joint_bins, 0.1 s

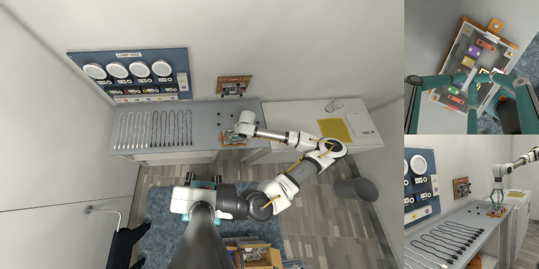R joints 99 57 -114 132 79 -73 -110, 471 -195 55, 1 2 -100, -99 -12 -1, 10, tips 0 -16 199, 9 5 198, -6 5 199. Torso joints 350. Base. Camera 102 4 1052, 34 4 -94, 10 -99 0

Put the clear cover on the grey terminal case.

130 127 130 127 132 127 125 25 128 125 128 131 130 128 124 130 128 128 128 128 128
